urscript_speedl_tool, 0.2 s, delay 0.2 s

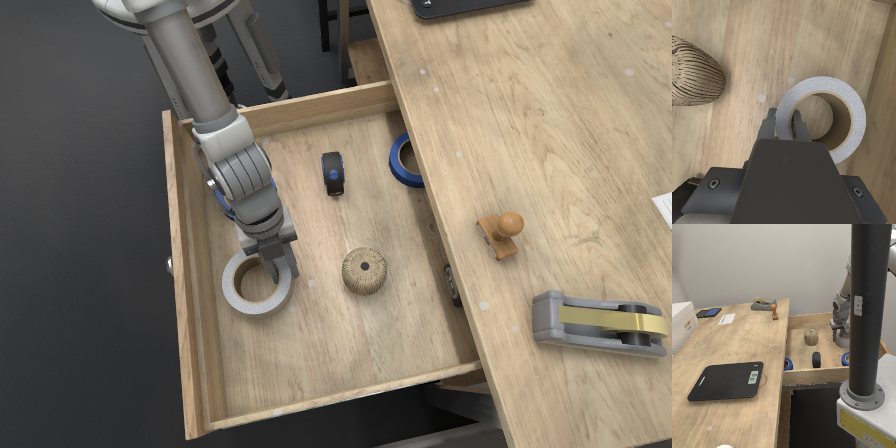R -107 687 167, 11 94 -32, -95 0 -33, 21. Camera 716, -3 94 35, 100 3 0

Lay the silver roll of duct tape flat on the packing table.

speedl(in_tool([0.015, -0.004, -0.041, 0.02, 0.00, -0.05]), a=5)
rq_move(255)
